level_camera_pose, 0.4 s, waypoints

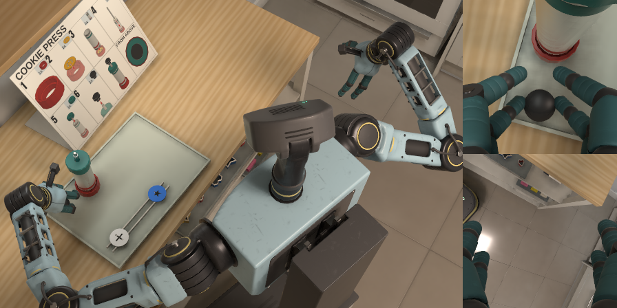R 331 1326 999, -28 91 30, 10 -29 95, 112, tips 19 -66 131, 19 66 131, -19 66 131, -19 -66 131. L -421 1517 717, 17 87 46, 94 0 -35, 25, tips 19 20 132, 19 -20 131, -19 -23 132, -19 24 132. Base. Camera 1584, 1 87 49, 100 -1 0
R583831500472591530510471595112t500500500i500500500m500500500r500500500 L395879429517587546594500465025t500500500i500500500m500500500r500500500 B500500500

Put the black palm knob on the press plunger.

L407858421516587546594500467025m500513496r500487496
